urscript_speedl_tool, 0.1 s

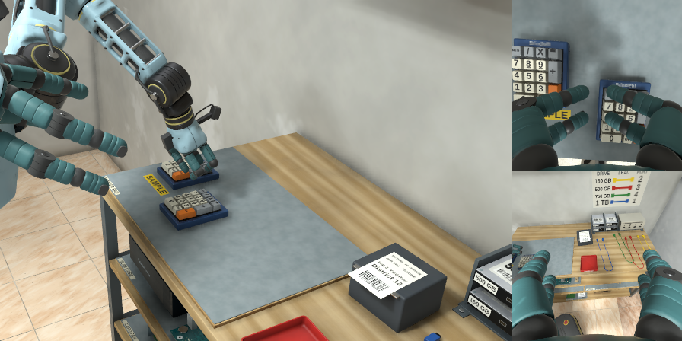R -145 241 504, 78 47 41, 46 1 -89, 112, tips 19 -66 131, 19 66 131, -19 66 131, -19 -66 131. L -93 629 1145, 25 95 18, 57 1 -82, 18, tips 19 18 115, 19 -16 114, -19 -18 114, -19 18 114. Base. Camera 705, 2 48 88, 100 -5 0

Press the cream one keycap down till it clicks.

speedl(in_tool([0.000, 0.000, 0.000, 0.00, 0.00, 0.00]), a=5) # right
rq_move(0) # right
set_thumb([0.000, 0.000, 0.000]) # right
set_index([0.000, 0.000, 0.000]) # right
set_middle([0.000, 0.000, 0.000]) # right
set_ring([0.000, 0.000, 0.000]) # right
speedl(in_tool([0.213, -0.130, -0.025, 0.16, 0.12, -0.46]), a=5) # left
rq_move(114) # left
set_thumb([0.000, 0.014, 0.002]) # left
set_index([0.000, 0.000, 0.000]) # left
set_middle([0.000, 0.000, 0.000]) # left
set_ring([0.000, 0.000, 0.000]) # left
set_base([0.000, 0.000, 0.00])
